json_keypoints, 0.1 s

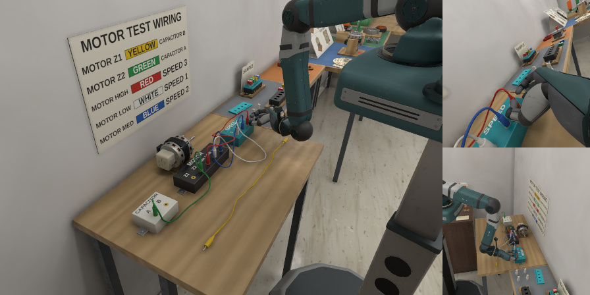R 546 -51 904, 84 45 -29, 47 -88 -1, 8, tips 18 31 106, 18 64 108, 6 44 71. Camera -113 794 1492, 57 -60 -56, -72 -69 0
{"arm": {"points": [445.0, -105.3, 939.0, 539.6, -38.9, 903.9, 552.8, -63.8, 903.6], "thumb": [18.3, 31.0, 106.4], "index": [17.9, 64.1, 108.3], "middle": [6.5, 44.2, 71.0]}}

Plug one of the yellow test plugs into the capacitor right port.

{"arm": {"points": [430.8, -110.1, 970.8, 525.3, -45.6, 932.0, 538.5, -71.0, 932.4], "thumb": [18.1, 30.7, 106.4], "index": [17.9, 64.2, 108.3], "middle": [6.5, 43.4, 74.1]}}
